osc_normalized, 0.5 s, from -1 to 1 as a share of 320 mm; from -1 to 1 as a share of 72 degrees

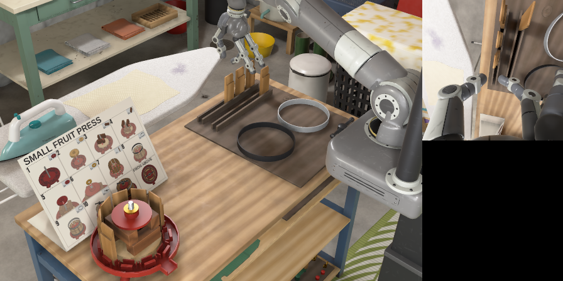R 813 -194 229, 14 2 -99, -98 -12 -14, 24, tips 0 -25 176, 30 125 157, 0 22 178, -30 124 157. Base. Camera -435 1197 1266, 55 -57 -61, -72 -69 0

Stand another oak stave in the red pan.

[0.009, -0.033, -0.176, 0.001, -0.002, -0.051, 0.69, 0.000, 0.000, 0.000, 0.000, 0.000, 0.000, 0.000, 0.000, 0.000, 0.000, 0.000, 0.000, 0.000, 0.000, 0.000]
